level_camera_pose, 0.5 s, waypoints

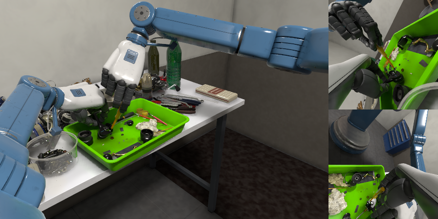R -140 349 743, -36 92 17, -10 15 -98, 0, tips 21 53 176, 33 80 178, 8 65 173, -14 61 80, -31 59 72. L -240 441 805, 1 84 54, -81 32 -49, 0, tips 24 -53 176, 25 -80 177, 9 -64 89, -14 -61 79, -31 -59 73. Camera 492, 0 44 90, 100 0 0
R465587436464592517490515402000t500500500i500500500m500500500r500500500l500500500 L440610451501584554419532451000t500500500i500500500m500500500r500500500l500500500

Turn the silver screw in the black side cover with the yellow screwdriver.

R465589434465591524523533408000t505521493i496480492m500499499r499500500l501500500 L440612451501584554419532451000t504477492i503525489r499500500l501500500
